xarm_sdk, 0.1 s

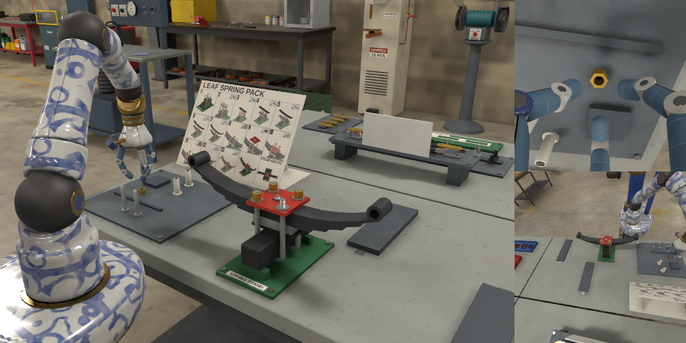R 474 291 932, 0 -1 -100, 37 93 -1, 38, tips 0 -27 147, 23 13 146, -23 13 146. Base. Camera -306 -750 1441, 73 57 -38, 61 -79 -2
arm.set_servo_cartesian([473.9, 291.3, 931.6, -179.7, 0.0, 158.1])
arm.set_gripper_position(227)
arm.move_thumb(0.0, -27.3, 146.6)
arm.move_index(23.1, 13.3, 146.3)
arm.move_middle(-23.4, 13.3, 146.4)
base.move(0.0, 0.0, 0.0)

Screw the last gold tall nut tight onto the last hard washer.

arm.set_servo_cartesian([473.9, 290.7, 927.0, -179.7, 0.0, 158.3])
arm.set_gripper_position(225)
arm.move_thumb(0.0, -26.8, 145.9)
arm.move_index(23.2, 13.4, 146.3)
arm.move_middle(-23.5, 13.2, 146.3)
